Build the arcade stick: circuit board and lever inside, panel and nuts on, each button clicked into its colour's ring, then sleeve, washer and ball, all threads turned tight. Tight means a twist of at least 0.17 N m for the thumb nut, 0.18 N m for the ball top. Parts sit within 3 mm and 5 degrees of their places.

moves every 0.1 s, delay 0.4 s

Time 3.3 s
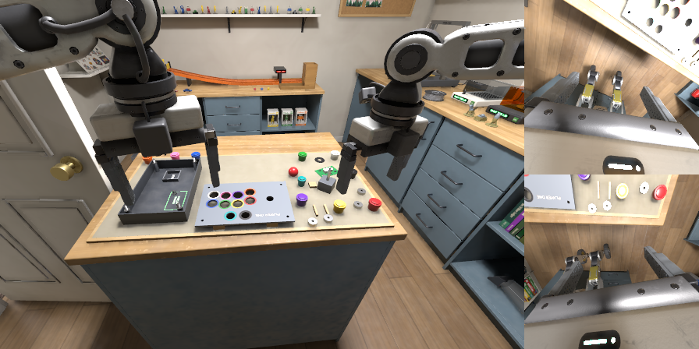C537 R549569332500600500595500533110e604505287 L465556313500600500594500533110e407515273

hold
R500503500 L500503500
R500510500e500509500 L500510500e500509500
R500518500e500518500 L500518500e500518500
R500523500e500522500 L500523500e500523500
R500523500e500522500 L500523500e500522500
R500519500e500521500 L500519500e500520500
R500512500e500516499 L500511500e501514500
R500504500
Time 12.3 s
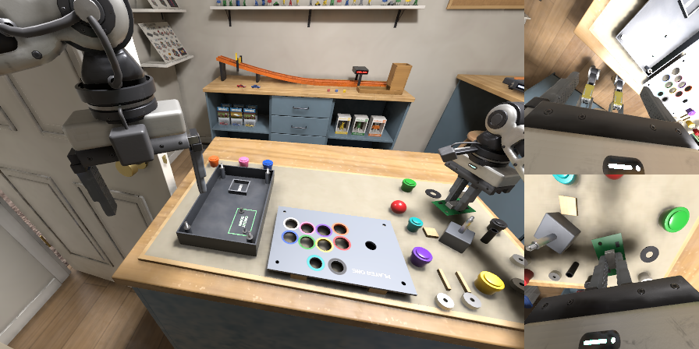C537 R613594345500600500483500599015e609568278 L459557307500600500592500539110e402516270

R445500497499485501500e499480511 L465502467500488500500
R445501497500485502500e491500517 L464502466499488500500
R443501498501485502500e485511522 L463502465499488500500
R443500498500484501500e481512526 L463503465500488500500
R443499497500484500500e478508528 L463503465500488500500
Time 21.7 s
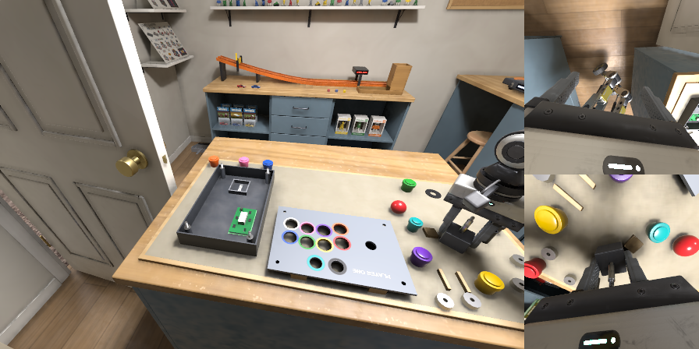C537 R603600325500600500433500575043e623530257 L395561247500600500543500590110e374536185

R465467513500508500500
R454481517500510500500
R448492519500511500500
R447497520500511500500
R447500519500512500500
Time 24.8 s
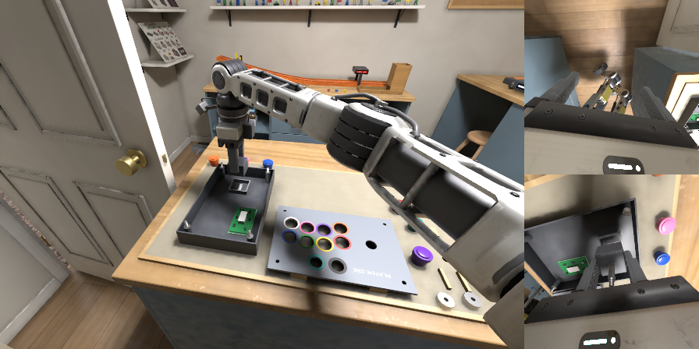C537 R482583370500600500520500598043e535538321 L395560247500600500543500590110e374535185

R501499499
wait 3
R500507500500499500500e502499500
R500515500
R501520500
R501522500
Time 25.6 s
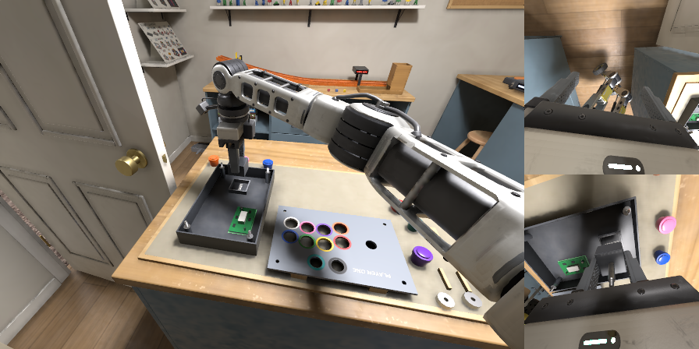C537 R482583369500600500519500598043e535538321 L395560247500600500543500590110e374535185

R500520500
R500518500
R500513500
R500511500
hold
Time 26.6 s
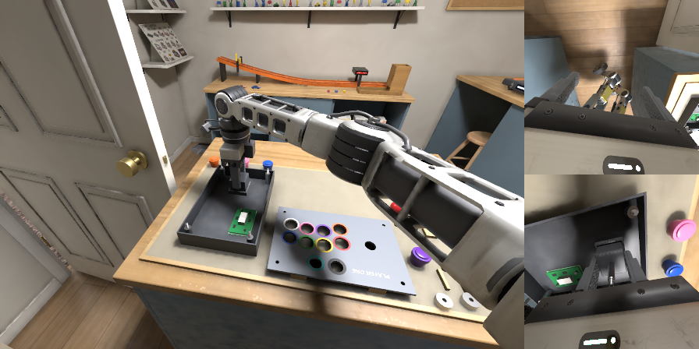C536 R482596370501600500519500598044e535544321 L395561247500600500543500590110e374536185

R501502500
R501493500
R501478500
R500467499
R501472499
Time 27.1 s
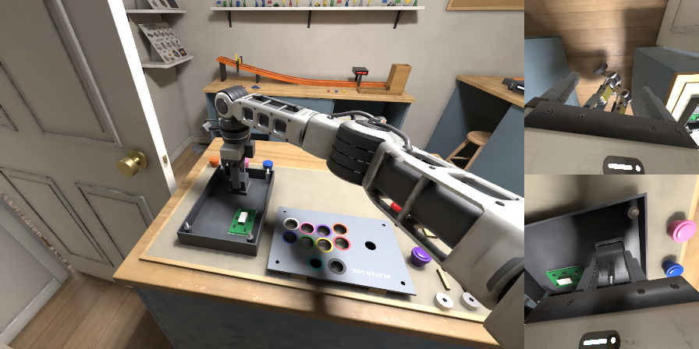C536 R482596370500600500518500598043e535544321 L395561247500600500543500590110e374536185

R501483500500501500500
R500492500
R500497499
hold
hold
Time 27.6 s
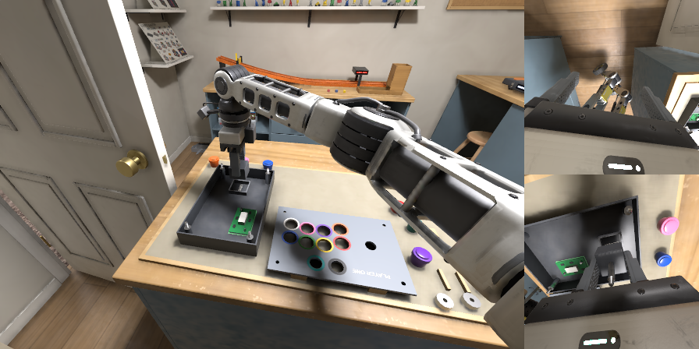C537 R483586369500600500518500598043e536540322 L395561247500600500543500590110e374536185

hold
R500507500
R499515500
R498520501
R498522501
R499521500
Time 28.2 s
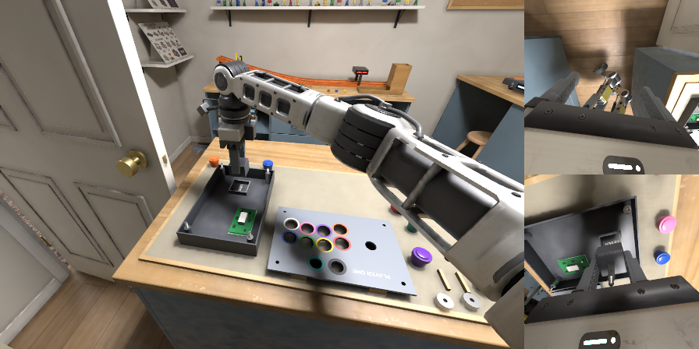C537 R483584369500600500519500598043e536539321 L395561247500600500543500590110e374536185

R500518500
R500514500
R500511500
R500512500
hold
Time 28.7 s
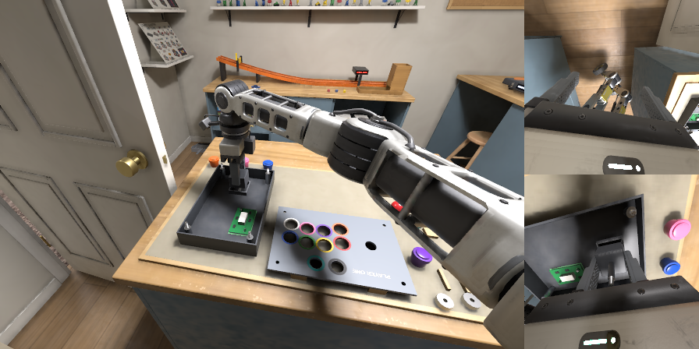C537 R482594369500600500519500598043e536544321 L395561247500600500543500590110e374536185

hold
R500503500
R499494500
R499479500e499487501
R500467499e501480502
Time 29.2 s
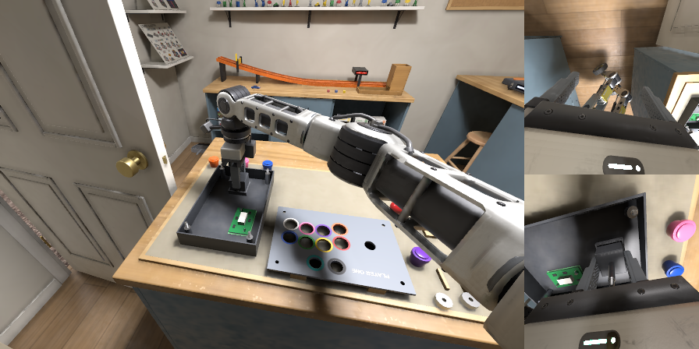C536 R482596370498600500519501598044e536545321 L395561247500600500543500590110e374536185

R501472499
R500483499
R500492500
hold
R500499500
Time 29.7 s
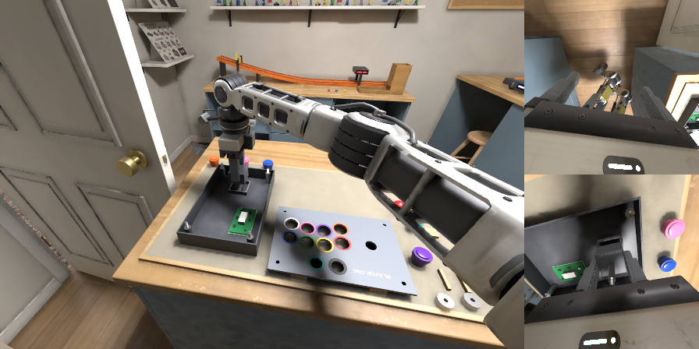C537 R482588370500600500519500598043e536540321 L395561247500600500543500590110e374536185

hold
hold
R500507500
R500515500
R501521501
R501522501
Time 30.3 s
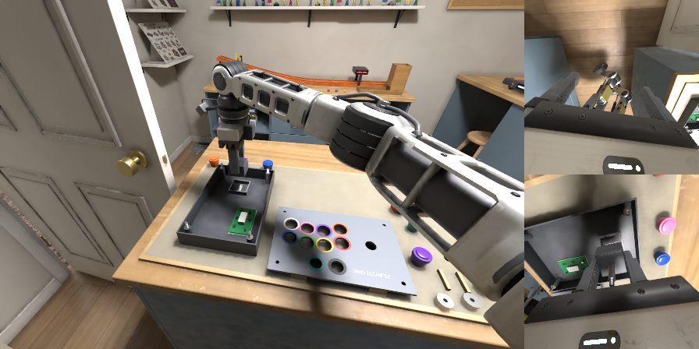C537 R482584369500600500519500598043e536538321 L395561247500600500543500590110e374536185

R501521500
R500519500
R500514500
R500510500
R500511500
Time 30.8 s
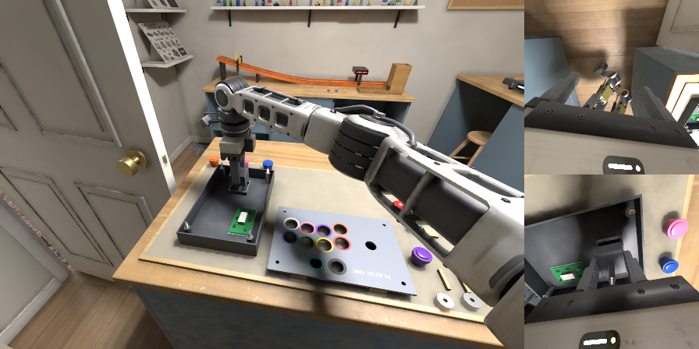C537 R482592370500600500519500598043e536542321 L395561247500600500543500590110e374536185

hold
hold
hold
R501502500
R501492500
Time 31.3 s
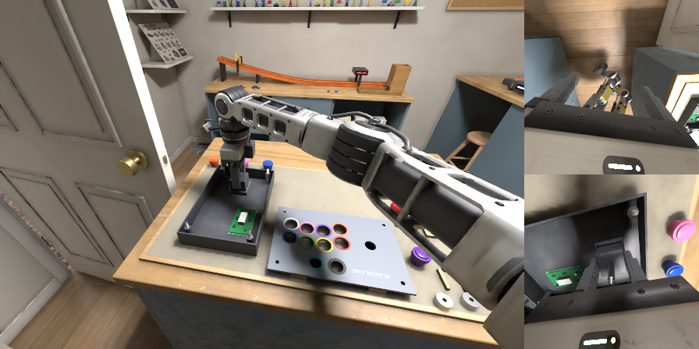C536 R482596370500600500519500598044e535545321 L395561247500600500543500590110e374536185

R501478500
R499466500
R499472499
R500483499
R501492500500501500500
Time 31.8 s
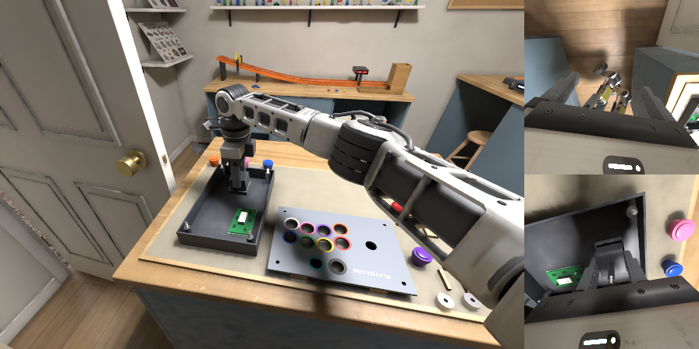C537 R483594370500600500519500598043e536544321 L395561247500600500543500590110e374536184

hold
hold
hold
hold
R500507500
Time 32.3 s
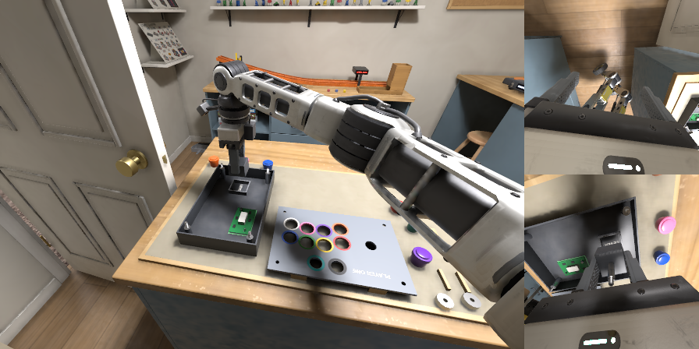C537 R483584370500600500519500598043e536539321 L395561247500600500543500590110e374536185

R499515500501500502500
R499520500501500503500
R500522500501500503500e508511501
R500521500e505508500
R500519500
R500514500
R500510500
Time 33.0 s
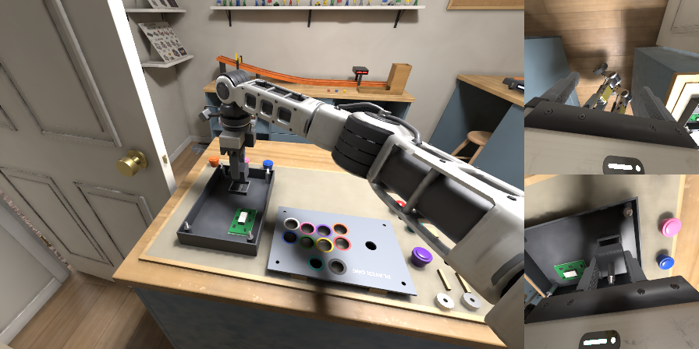C537 R482590370497600501520500598043e537542321 L395561247500600500543500590110e374536185

hold
hold
R500505500
R500501500
R500500500
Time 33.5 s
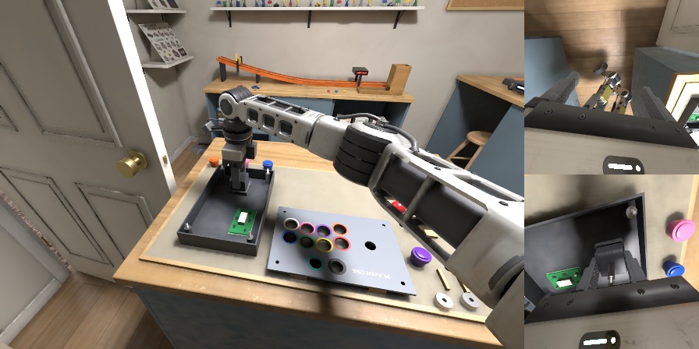C536 R482596370496600501520499598043e538545322 L395561247500600500543500590110e374536185

R499500500
hold
hold
R499502500
R499504500
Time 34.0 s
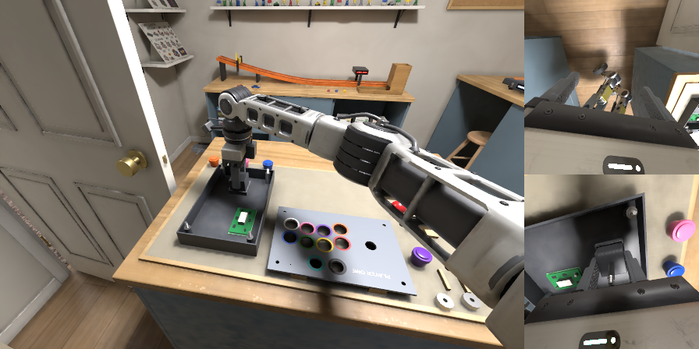C537 R482596370496600501520499598043e538545321 L395561247500600500543500590110e374536185

hold
R500500500
hold
hold
R500503500500500501500
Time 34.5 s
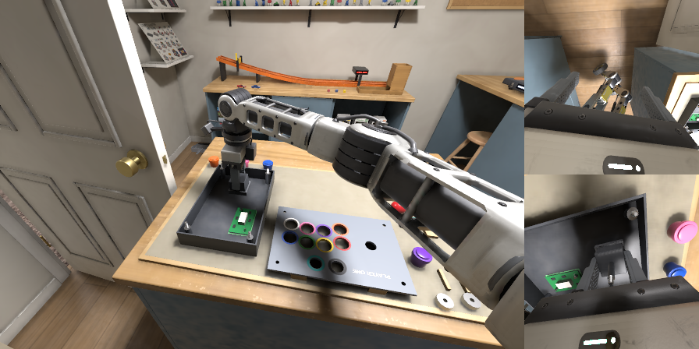C537 R482598370496600501520499598043e538546321 L395561247500600500543500590110e374536185

R500505500500500502500
R500504500500500502500
hold
hold
R500501500500500500510
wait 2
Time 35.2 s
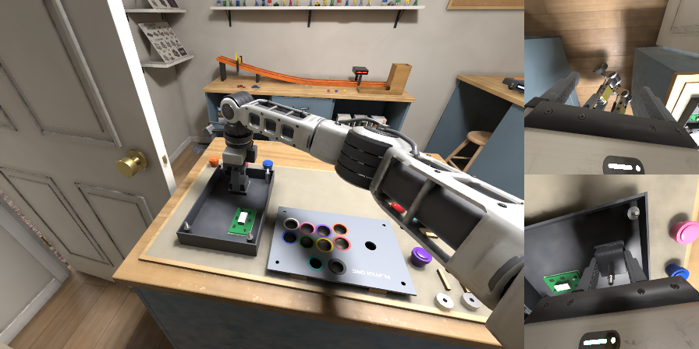C537 R482599370494600502520500598043e539547321 L395561247500600500543500590110e374536185

hold
hold
hold
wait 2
R500489500
R500476500
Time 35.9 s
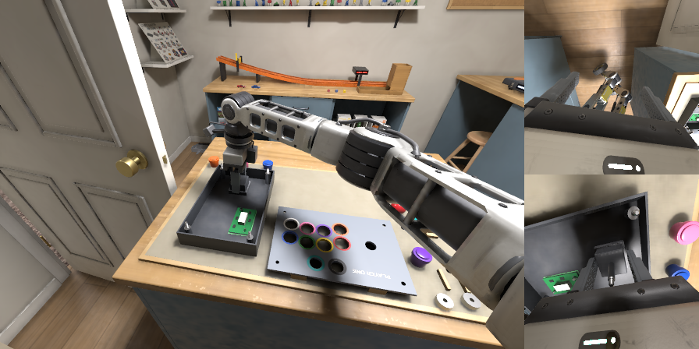C537 R482599370494600502520500598053e540547321 L395561247500600500543500590110e374536185

R501460500
R505452497500500499475
R516455488e522481503
R528467478499500499500e539490502
R539482472e549500500
R543494468499500499500e553506496
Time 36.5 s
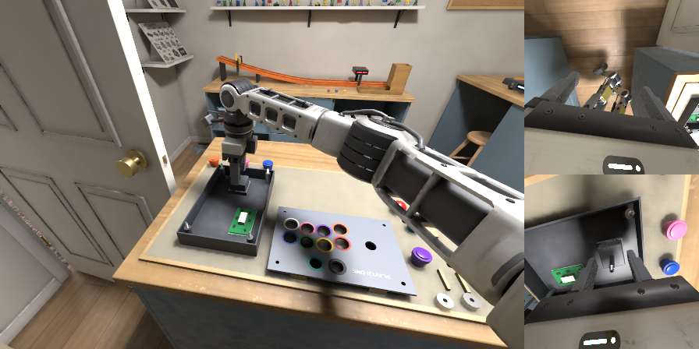C537 R482590370494600502520500598053e540543322 L395561247500600500543500590110e374536185

R545500466499500498500e555504491
R546501466e555496487
R546502466e552496483
R545502465498500498500
R545501465
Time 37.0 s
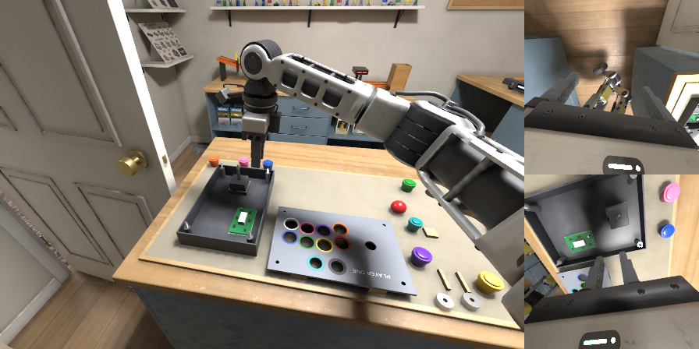C537 R498574358495600502520499598028e560539322 L395561247500600500543500590110e374536185

R545503466
R543510468499500499500
R540520470499500498500
R529533478
R518540486499500499500
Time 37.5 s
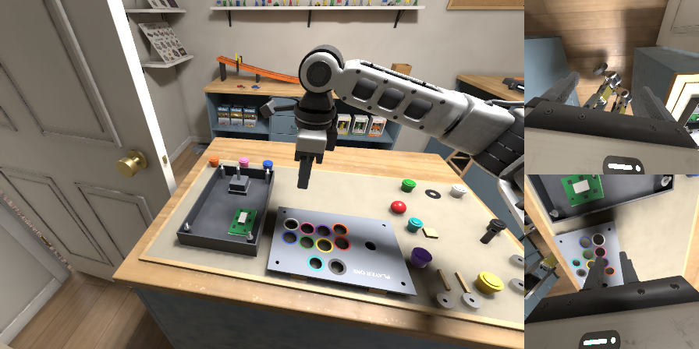C537 R522574339498600501519499598028e587538312 L395561247500600500543500590110e375536185

R509534493
R503523498
R500511500
R500504500
hold
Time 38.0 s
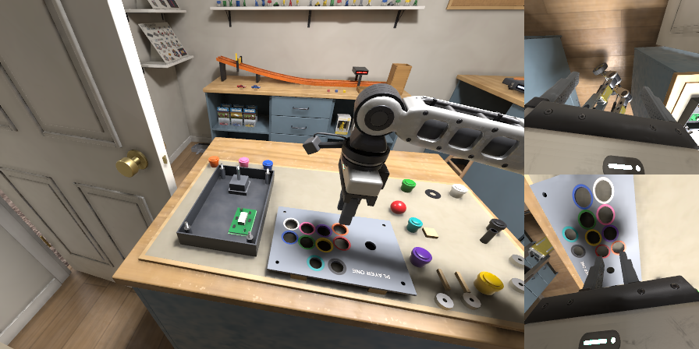C537 R540587326500600501520500598028e605541297 L395561247500600500543500590110e374536185

hold
hold
R500506500
R500512499
R500516499
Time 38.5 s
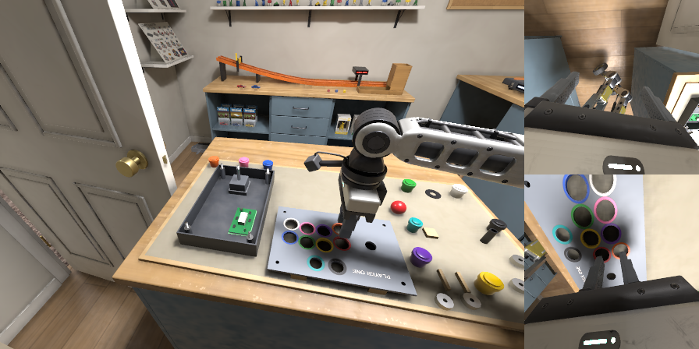C537 R541594325500600500519500598028e606542296 L395561247500600500543500590110e374536185

R500516500
R500513500
R500509500
hold
R500501500
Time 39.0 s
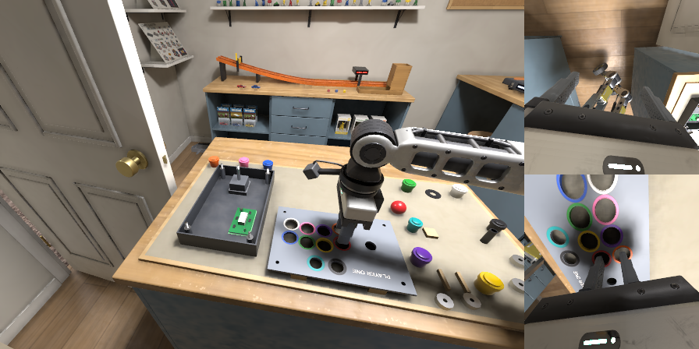C537 R541599325500600500520500598028e606543295 L395561247500600500543500590110e374536185

hold
R500500500500500500471
hold
hold
hold
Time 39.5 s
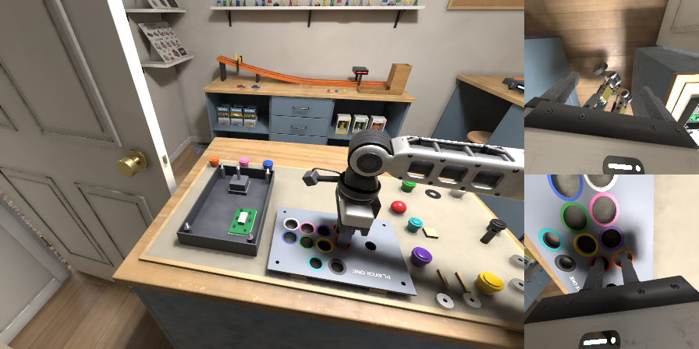C537 R541602325500600500520500598028e606545295 L395561247500600500543500590110e374536185

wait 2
R500489500
R499477500500499500500
R498465501500498500500
R496459502500496500500e495488507
R491459503500492500500
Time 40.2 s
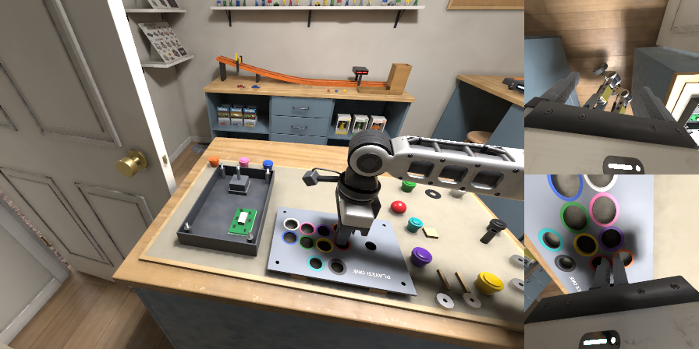C537 R541602325500600500520500598008e606545295 L395561247500600500543500590110e374536185

R487464504500488500500
R484475506499486500500
R483487506500485500500
R483495506500485500500
R483498506500485500500
